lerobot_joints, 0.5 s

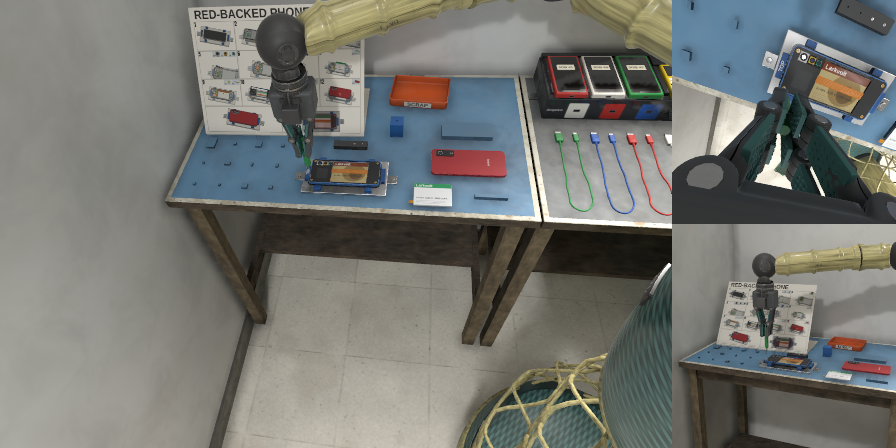R joints 94 21 84 83 95 86 112, 828 32 958, 0 -1 -100, -77 -64 0, 6. Torso joints 639. Base. Camera 271 425 1585, 46 -37 -81, -72 -69 -9
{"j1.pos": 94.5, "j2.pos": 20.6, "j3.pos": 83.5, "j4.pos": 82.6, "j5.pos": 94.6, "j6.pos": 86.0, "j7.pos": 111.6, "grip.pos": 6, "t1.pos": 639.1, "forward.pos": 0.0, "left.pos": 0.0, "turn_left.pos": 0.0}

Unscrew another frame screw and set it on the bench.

{"j1.pos": 92.9, "j2.pos": 20.7, "j3.pos": 84.6, "j4.pos": 82.3, "j5.pos": 93.4, "j6.pos": 86.3, "j7.pos": 51.6, "grip.pos": 0, "t1.pos": 641.5, "forward.pos": 0.0, "left.pos": 0.0, "turn_left.pos": 0.0}
